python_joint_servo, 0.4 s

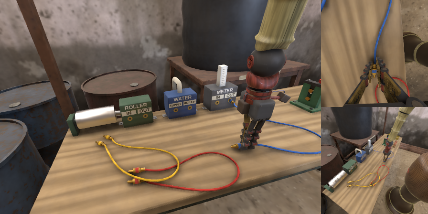R joints 15 32 45 91 1 11 -99, 493 -125 871, 1 0 -100, -99 14 -1, 11. Torso joints 419. Base. Camera 133 233 1260, 87 -17 -47, -22 -97 -7
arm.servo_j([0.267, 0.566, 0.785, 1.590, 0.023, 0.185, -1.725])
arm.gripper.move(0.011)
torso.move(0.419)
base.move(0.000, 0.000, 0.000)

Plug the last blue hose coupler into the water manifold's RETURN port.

arm.servo_j([0.238, 0.505, 0.743, 1.613, 0.010, 0.274, -1.510])
arm.gripper.move(0.000)
